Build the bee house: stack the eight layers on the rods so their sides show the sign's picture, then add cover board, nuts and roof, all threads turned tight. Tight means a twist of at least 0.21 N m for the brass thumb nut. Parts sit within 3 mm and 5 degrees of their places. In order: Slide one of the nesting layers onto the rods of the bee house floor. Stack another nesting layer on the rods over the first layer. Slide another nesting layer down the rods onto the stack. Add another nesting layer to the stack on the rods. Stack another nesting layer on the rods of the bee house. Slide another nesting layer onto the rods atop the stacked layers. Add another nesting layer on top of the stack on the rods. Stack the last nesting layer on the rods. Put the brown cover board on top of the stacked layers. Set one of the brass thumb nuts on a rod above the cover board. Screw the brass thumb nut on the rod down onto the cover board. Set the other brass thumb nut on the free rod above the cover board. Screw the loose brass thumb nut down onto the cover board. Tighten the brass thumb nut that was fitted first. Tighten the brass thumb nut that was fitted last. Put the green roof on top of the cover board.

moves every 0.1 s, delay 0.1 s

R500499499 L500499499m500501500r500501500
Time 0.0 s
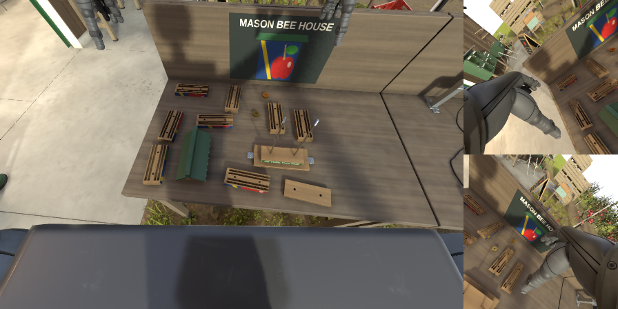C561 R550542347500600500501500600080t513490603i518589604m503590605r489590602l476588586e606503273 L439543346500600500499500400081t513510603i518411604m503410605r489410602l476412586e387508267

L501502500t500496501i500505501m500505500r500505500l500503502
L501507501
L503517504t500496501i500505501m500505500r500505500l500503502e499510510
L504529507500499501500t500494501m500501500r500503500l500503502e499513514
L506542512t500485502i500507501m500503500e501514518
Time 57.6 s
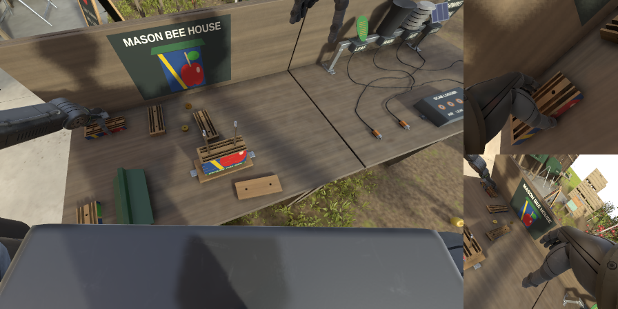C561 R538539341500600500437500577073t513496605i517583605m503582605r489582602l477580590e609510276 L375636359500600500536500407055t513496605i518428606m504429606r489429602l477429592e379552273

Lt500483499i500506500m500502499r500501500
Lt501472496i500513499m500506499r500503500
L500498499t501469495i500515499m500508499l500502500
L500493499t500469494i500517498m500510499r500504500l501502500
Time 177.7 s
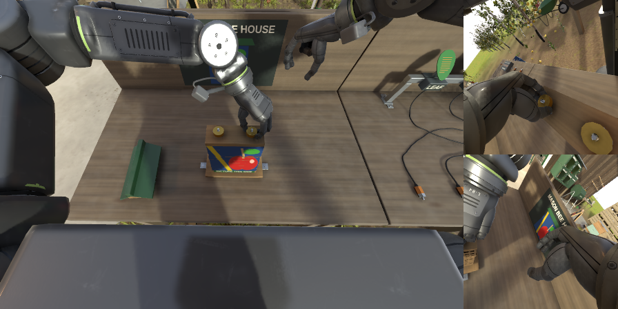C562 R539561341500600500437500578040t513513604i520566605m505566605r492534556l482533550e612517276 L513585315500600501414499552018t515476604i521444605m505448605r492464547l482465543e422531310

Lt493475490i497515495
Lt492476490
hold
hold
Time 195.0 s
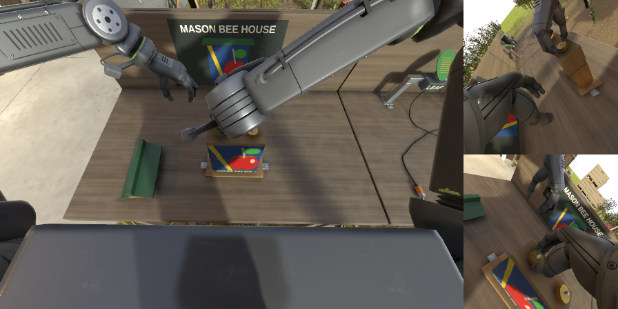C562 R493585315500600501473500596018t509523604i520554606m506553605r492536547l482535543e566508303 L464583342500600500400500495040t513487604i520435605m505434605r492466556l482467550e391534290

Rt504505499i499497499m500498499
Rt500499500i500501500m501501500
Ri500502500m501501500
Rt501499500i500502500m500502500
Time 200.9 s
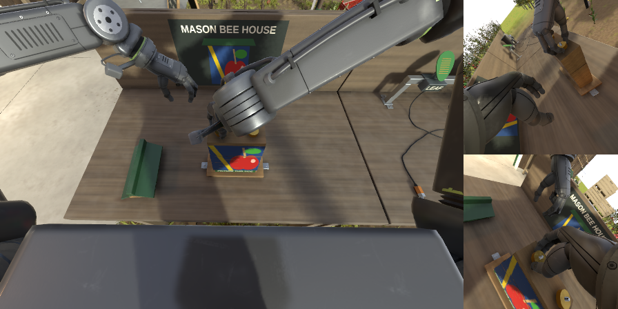C561 R492586315500600500462500592018t512524604i521553604m506557605r491536547l482535542e569508303 L465584342500600500400500495040t513487604i520435605m505434605r492466556l482467550e392534290

R503500500500509500500
hold
hold
Rt510529487i497492497m498483492
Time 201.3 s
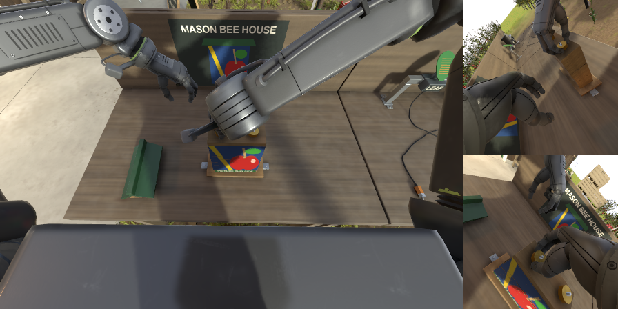C561 R492586315500600500472500596018t512524604i521553604m506557605r491536547l482535542e567507303 L465584342500600500400500495040t513487604i520435605m505434605r492466556l482467550e392534290

hold
R503500500500502500500
R503499500500506500500e494496499
R504499500500511500500
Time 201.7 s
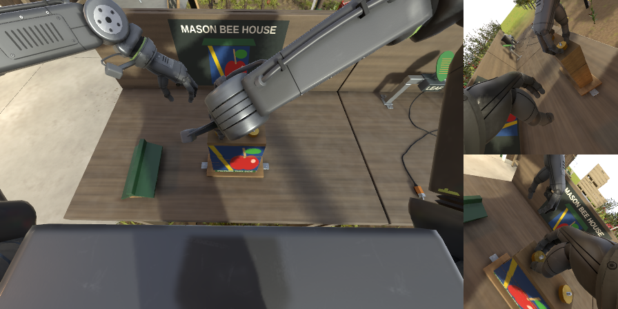C561 R492586315500600500473500596018t513524604i520553604m504556604r491536547l482535542e566507303 L465584342500600500400500495040t513487604i520435605m505434605r492466556l482467550e392534290

R504499500500514499500
R504500500500516499500e483491497
Re485491496
R504499500500508500500
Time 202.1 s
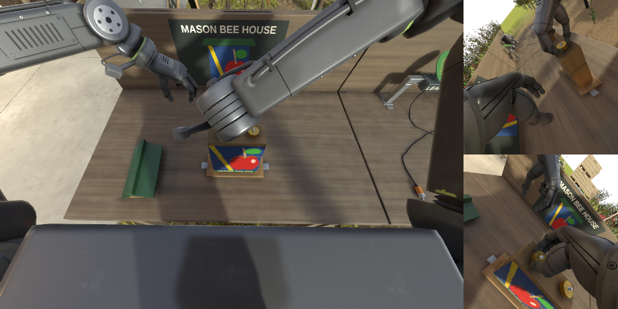C561 R492586315500600500486500599018t513524604i520553604m504556605r491536547l482535542e563506303 L465584342500600500400500495040t513487604i520435605m505434605r492466556l482467550e392534290

hold
hold
hold
hold
R504500500500506499500
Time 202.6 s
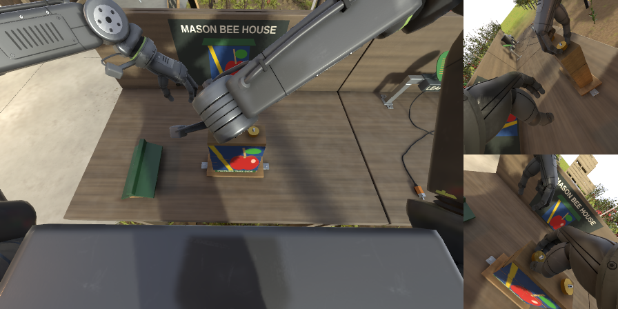C561 R492586315500600500489500599018t513524604i520553604m504556605r491536547l482535542e561504302 L465584342500600500400500495040t513487604i520435605m505434605r492466556l482467550e392534290

R504500500500511499500e487493497
R504500500500515500500e480487492
R504499500500516500500e480487492
R504499500500513500500t508528488
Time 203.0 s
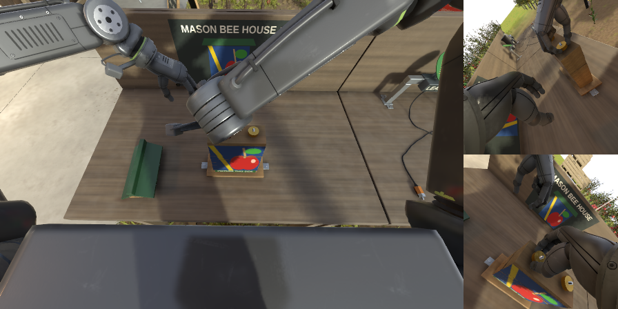C561 R492586315500600500497499600018t513524604i520553604m504557605r491536547l482535542e558503301 L465584342500600500400500495040t513487604i520435605m505434605r492466556l482467550e392534290

hold
hold
hold
hold
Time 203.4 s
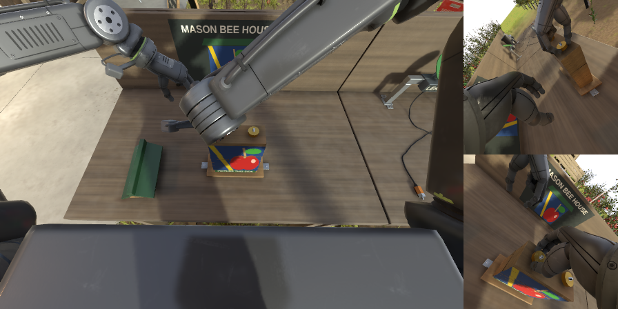C561 R493586315500600501507500600018t513524604i520553604m504556604r491536547l482535542e554500300 L465584342500600500400500495040t513487604i520435605m505434605r492466556l482467550e392534290

hold
R503500499499506499500e491494495
R503500499499511500500e484489491
R503499499500515500500
R503499499500516500500e480489489
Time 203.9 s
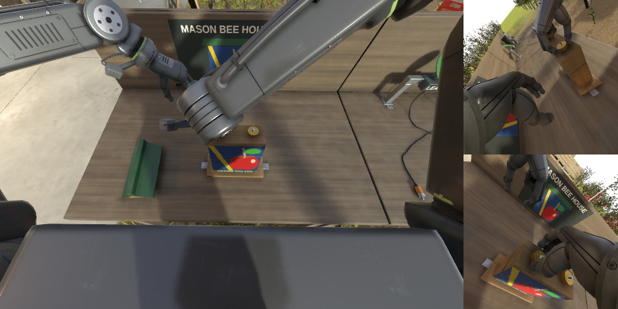C561 R492586315500600500509500600018t513524604i520554604m503556604r491536547l482535542e552499299 L465584342500600500400500495040t513487604i520435605m505434605r492466556l482467550e392534290

hold
R504500500500508499500
hold
hold
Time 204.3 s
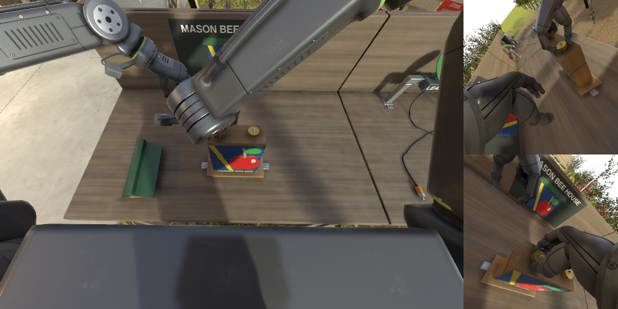C561 R493586315500600500523500597018t511524604i521553604m503556604r491536547l482535542e548496296 L465584342500600500400500495040t513487604i520435605m505434605r492466556l482467550e392534290

hold
Rt508522493i498493498m501488495
Rt503508498i499498499m500496498
R504499499t500499500i500501500m500501500
Ri500502500
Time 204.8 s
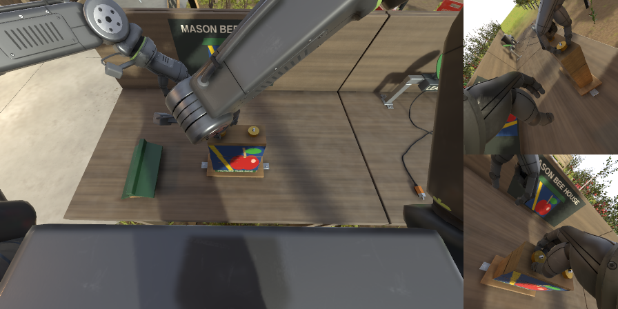C561 R493586315500600501524499597019t510523604i521553604m504556604r491536547l482535542e547496296 L465584342500600500400500495040t513487604i520435605m505434605r492466556l482467550e392534290

Rt500499500i500501500m500502501
Rt500499499i500502500m500503500
R500500499t500494499i500506500m500506500r500499501l500499501
Rt501491500i499510500m501508500r500500503l501498502
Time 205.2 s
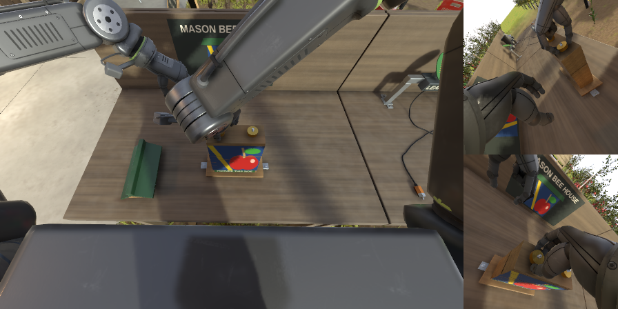C562 R493585315500600500525500597024t511520604i521557604m504558605r491536547l482535542e547496296 L465583342500600500400500495040t513487604i520435605m505434605r492466556l482467550e391534290

Rt501493501i499507501m501506501r500499504l500499503
Rt501496501l501498504
Rr500498504l500499505
Rt501500500m501500500
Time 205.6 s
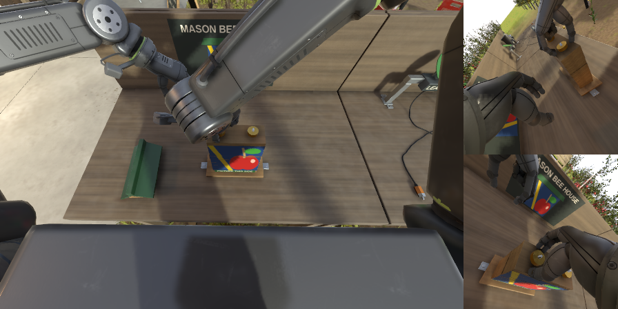C562 R493586315500600500525500597040t512513604i520565605m504565605r491535551l482533545e547496296 L465584342500600500400500495040t513487604i520435605m505434605r492466556l482467550e391534290

Rm501500500r500499503
Rl501500501
Rr500500502l501500501
hold
R501499499
R501495499
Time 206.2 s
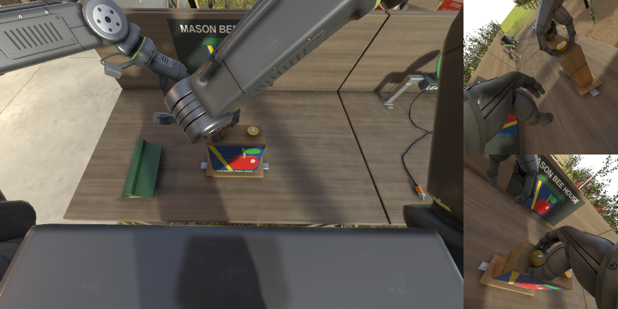C562 R493586315500600500525500597040t512513604i520565605m505565605r491534555l482533550e547496296 L465584342500600500400500495040t513487604i520435605m505434605r492466556l482467550e391534290

R501489499 L501499499500499500500
R503479500500497501500 L502495498500497500500
R507472502500493501500e524487490 L504491495500494500500
R521474510500484500500 L510487487500489500500
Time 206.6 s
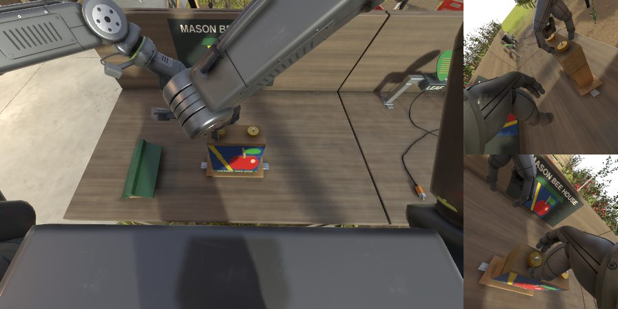C562 R493583315500600500525500597040t512513604i520565605m505565605r491534556l482533550e548495295 L465583342500600500400500494040t513487604i520435605m505434605r492466556l482467550e391534290

R536483519500476500500 L518486478500483500500
R550494526500469500500 L529487467501478500500
R558502531500466500500 L538491459501474500500
R561507532500466500500 L546494455501471500500
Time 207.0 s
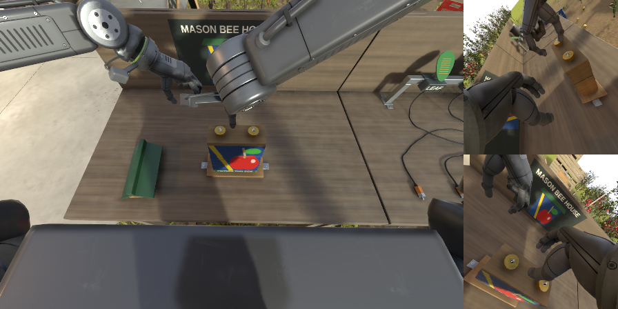C561 R503577322500600500499500600040t512513604i520565605m505565605r491534556l482533550e565494293 L470580336499600500403499475040t513487604i520435605m505434605r492466556l482467550e390530287

R561510533501466500500e591543484 L552496456500469499500
R561512532501466500500e588557481 L557497461500468498500
R561513533501467500500e580564478 L561498467500468498500
R557512530501471500500e562556477 L565499474500468498500
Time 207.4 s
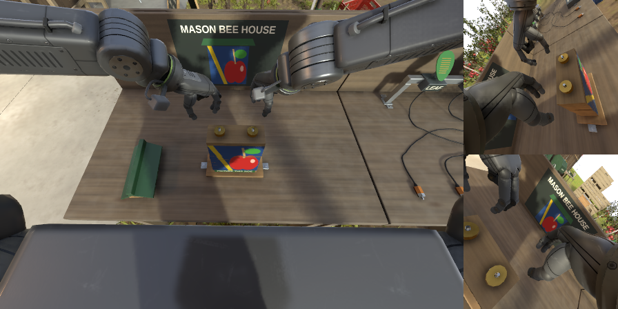C561 R519579331500600499468501595040t512513604i520565605m505565605r491534556l482533550e594505289 L483579325498600501414499449040t513487604i520435605m505434605r492466556l482467550e394520289

R550511527501475500500e545545479 L566499479500469498500
R537508520501481500500e530533484 L561498484500472498500
R525505513501486500500e518524490 L552498487500476498500
R514502507e510515495 L539499491500482498500
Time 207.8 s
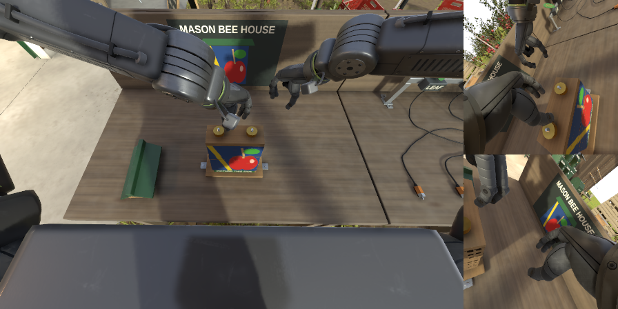C562 R535583340499600499441500581040t512513604i520565605m505565605r491534556l482533550e610521282 L504578317499600500437499422040t513487604i520435605m505434605r492466556l482467550e415510299

L527500494501487499500
L515503496
L507507498
L502513498
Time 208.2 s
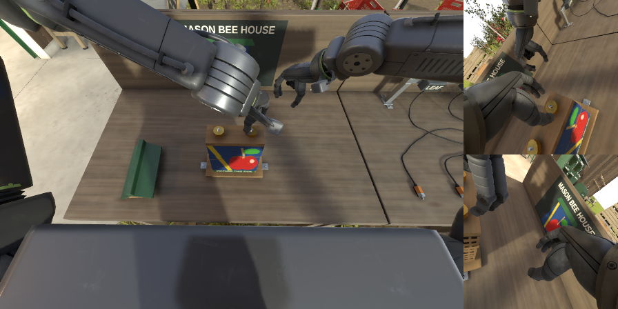C561 R538584342499600500437500578040t512513604i520565605m505565605r491534556l482533550e612524281 L513579315499600500448500414040t513487604i520435605m505434605r492466556l482467550e430507304

L499518499
L499518499
L499515499e503508505
Le503503502
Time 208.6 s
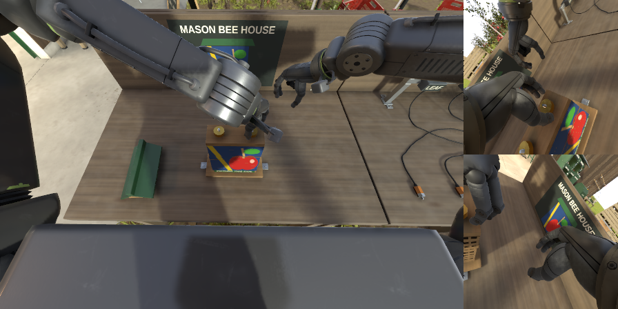C562 R538584342499600500437500578040t512513604i520565605m505565605r491534556l482533550e613525281 L514583315499600500449500414040t513487604i520435605m505434605r492466556l482467550e433510306

L499505498
hold
hold
hold
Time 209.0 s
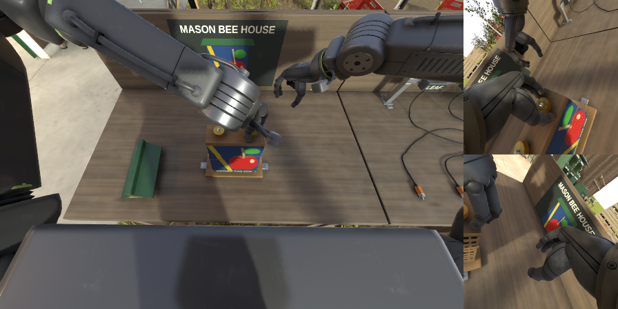C561 R538584342499600500437500578040t512513604i520565605m505565605r491534556l482533550e613524281 L514586315500600500449500414040t513487604i520435605m505434605r492466556l482467550e434510306

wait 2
R498500499 L498499499
L497500499
hold
R498499499
hold
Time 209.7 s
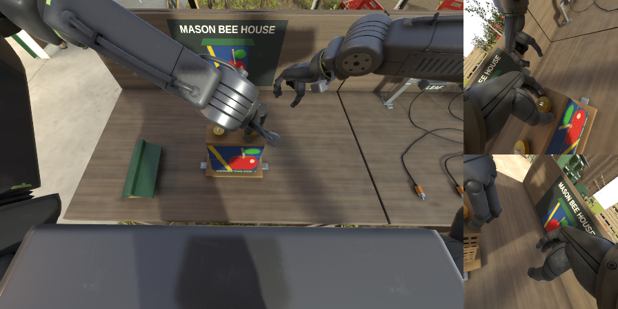C562 R538584342500600500437500578040t512513604i520565605m505565605r491534556l482533550e613524281 L513586315500600500449500414040t513487604i520435605m505434605r492466556l482467550e433510306

L499499499
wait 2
L498499499t500495500i500505500m500505500
L498499498t500492500i500507500m500508500
L498499498t500488500i500511500m500512500
Lt500494500i500506500m500505500
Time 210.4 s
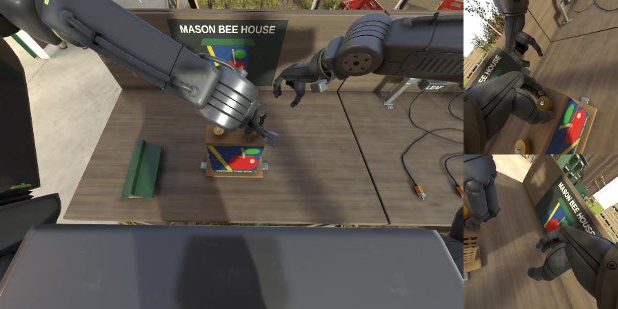C562 R538584342499600500437500578040t512513604i520565605m505565605r491534556l482533550e612524281 L513586315500600500449500414030t513482605i520440605m505440605r492466556l482467550e433510306

Lt501493498i500503499m500503498r500500499l500500499
Lt502483495i499506498m500506497r500500497l500500498
Lt503473489i498512496m500511495
L499499499500501499500t503473489m500511495l500500498
L500499499500506499500t503472488i498514495m500513495r500500498l501500498
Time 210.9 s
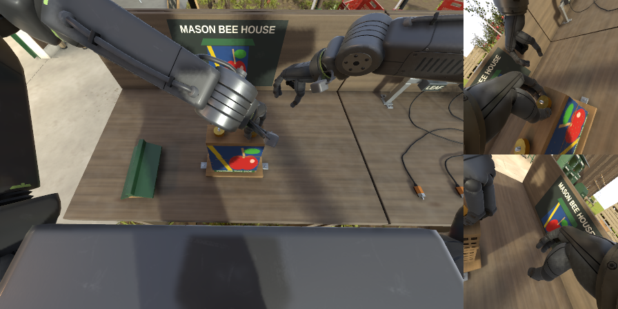C561 R538584342500600500437500578040t512513604i520565605m505565605r491534556l482533550e613524281 L513586315500600500449500414020t513477604i519444605m505445604r492466553l482467548e433510306

L500499499500513500500i499515495r500500498
L500499499500521500500r500500498l500500498
L500499499500528500500r500500498l500500498
L500499498500532500500
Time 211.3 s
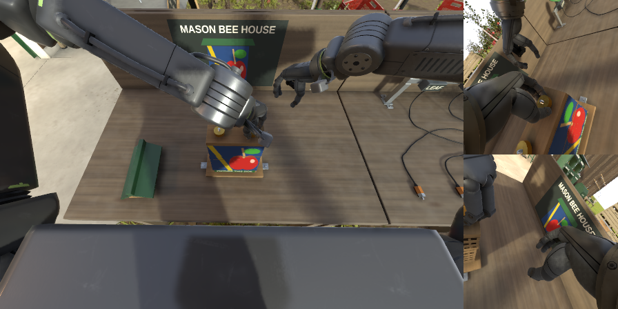C562 R538584342500600500437500578040t512513604i520565605m505565605r491534556l482533550e613524281 L513586315500600500440500420019t514476604i520444605m505446604r492466551l483467546e430511306

L501499498500535500500t499472488r500500498l500499498e482502495
L501499497500536500500m499510496r500499498
L501499496500536500500
L501499497500536499500t494474489i497516495r500499499l500499499
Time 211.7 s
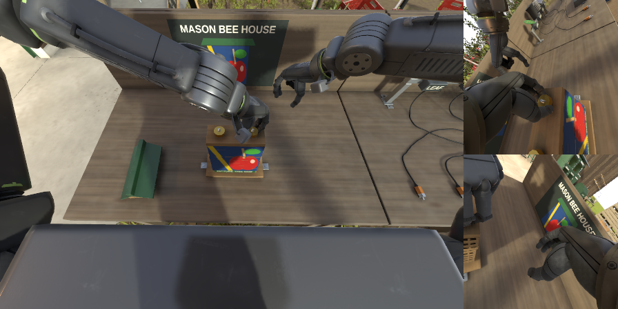C562 R538584341500600500437500578040t512513604i520565605m505565605r491534556l482533550e613524280 L513586315499600500417499445017t519475604i521444605m504447604r492466549l482466544e424512304

L501499497500536499500
L501499497500533499500t491475489i497517494m502509496r499499499
L501499496500528499500
L501499496499519499500t489475489
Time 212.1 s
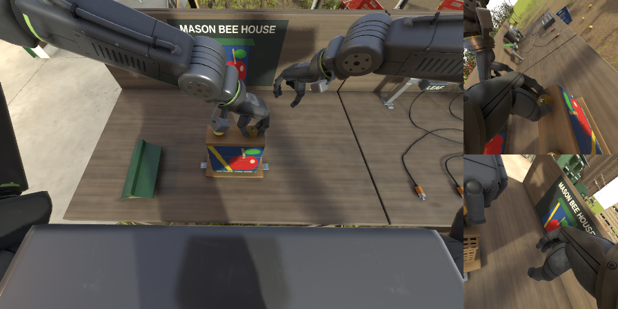C562 R538584341500600500437500578040t512513604i520565605m505565605r491534556l482533550e613524280 L513586315499600501403499478016t521474603i520443605m503448604r492465548l482465543e421514304

hold
Lt487475489r500499499
hold
Lt486475488
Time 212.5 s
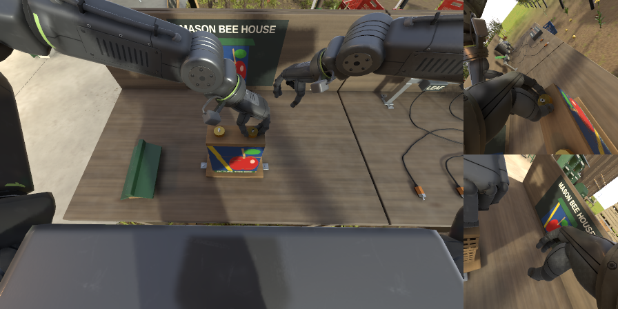C562 R538584341500600500437500578040t512513604i520565605m505565605r491534556l482533550e613524280 L513585315500600500400500492016t521474604i520443605m503448604r491464547l482465543e420519305

hold
L501499495500503500500t486474488
L501499495500507500500
L501499495500511500500
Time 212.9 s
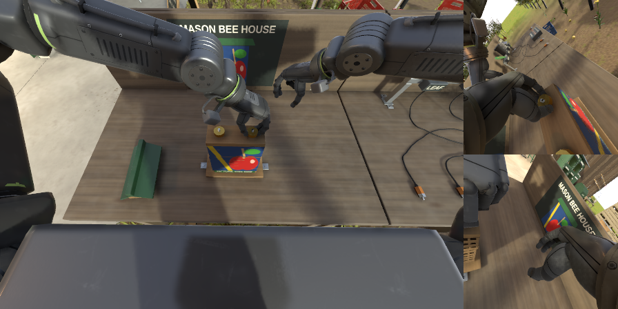C562 R538584341500600500437500578040t512513604i520565605m505565605r491534556l482533550e613524280 L513585315500600500400500493017t519475604i520443605m503448604r491464547l482465543e420519305

L501499496500515500500
L501499495500516500500
L501499495500513500500
hold
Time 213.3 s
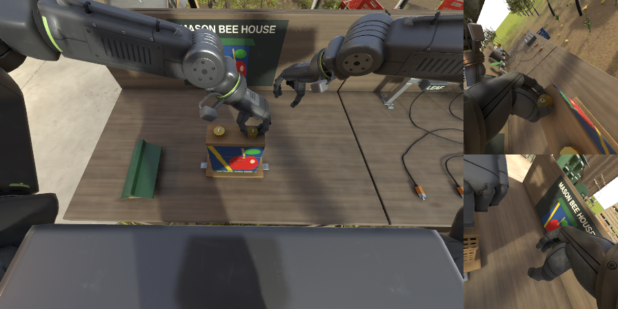C562 R538584341500600500437500578040t512513604i520565605m505565605r491534556l482533550e613524280 L513585315500600500400500504018t517475604i520443605m503448604r491464547l482465543e419523306

hold
hold
hold
hold
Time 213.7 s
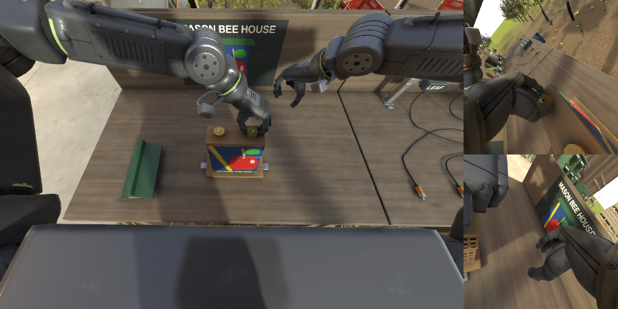C562 R538584341500600500437500578040t512513604i520565605m505565605r491534556l482533550e613524280 L513585315500600500400500510018t517476604i520443605m503448604r491464547l482465543e419525307

L500499495500507500500
L500499495500512500500
L500499495500516500500e503513505
L500499495500516500500
L500499495500513500500
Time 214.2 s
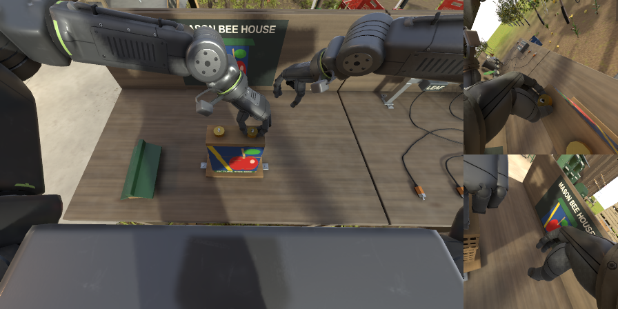C562 R538584341500600500437500578040t512513604i520565605m505565605r491534556l482533550e613524280 L513585315500600500401500516018t517476604i520443605m503448604r491464547l482465543e419527308

hold
hold
hold
hold
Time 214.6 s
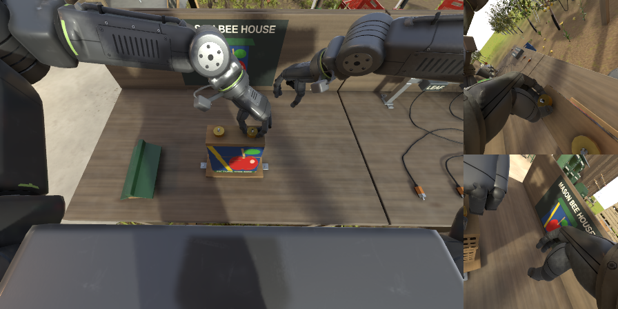C562 R538584341500600500437500578040t512513604i520565605m505565605r491534556l482533550e613524280 L513585315500600500404500527018t517476604i520443605m503446604r491464547l482465543e420529308

Lt490473488i499514495
L500499500500502500500
L500499500500506500500
L500499499500511500500
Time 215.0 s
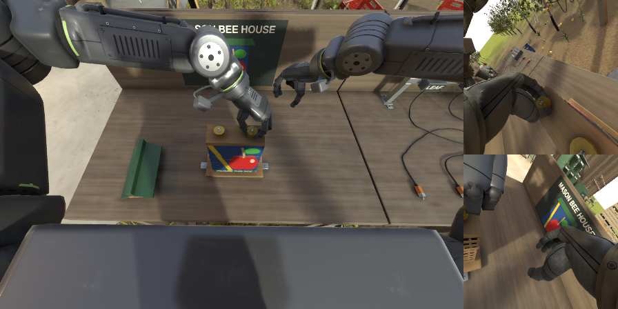C562 R538584342500600500437500578040t512513604i520565605m505565605r491534556l482533550e613524281 L513585315500600500404500528019t513476604i520445605m504445605r491464547l482465543e420529309

L500499499500515500500
L500499499500516500500
L500499500500512500500
hold
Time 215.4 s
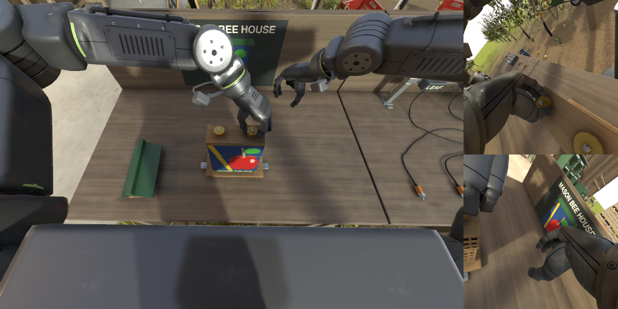C561 R538584342500600500437500578040t512513604i520565605m505565605r491534556l482533550e613524281 L513585315500600500407500537019t514476604i520446605m504445605r491464547l482465543e421532310

hold
Lt505478491i497517494m500512495
L497499497t517482494i497515496m499513495
L496499499500501500500t513496501m499511496
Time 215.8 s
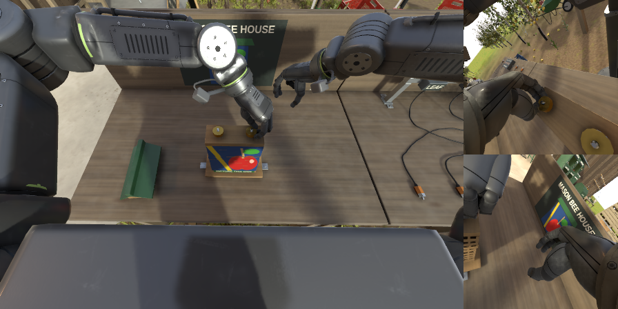C562 R538584341499600500437500578040t512513604i520565605m505565605r491534556l482533550e612524280 L513585315500600500410500544000t499458596i521447604m505449604r491464547l482465543e422533311

L495499499t512499502i498510497m500509497
Lt512503504i498508498m500506498
Lt511509506i499505499m500503499
L494497498t511512506i499504499m500502499
